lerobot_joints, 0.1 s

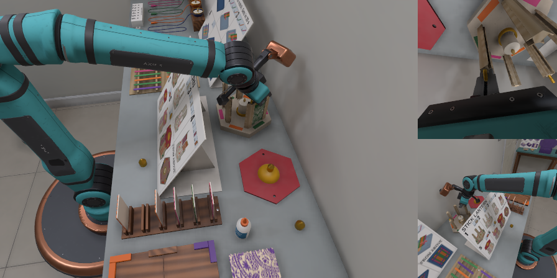R joints -31 -7 114 20 48 -39, 554 361 133, 26 44 -86, -87 49 0, 3. Base. Camera 648 -237 700, -25 55 -79, 92 39 -2
{"j1.pos": -31.0, "j2.pos": -7.5, "j3.pos": 113.6, "j4.pos": 19.6, "j5.pos": 47.8, "j6.pos": -39.3, "grip.pos": 3, "forward.pos": 0.0, "left.pos": 0.0, "turn_left.pos": 0.0}

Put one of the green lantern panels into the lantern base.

{"j1.pos": -31.0, "j2.pos": -7.4, "j3.pos": 113.7, "j4.pos": 19.6, "j5.pos": 47.8, "j6.pos": -39.4, "grip.pos": 20, "forward.pos": 0.0, "left.pos": -0.1, "turn_left.pos": 0.0}
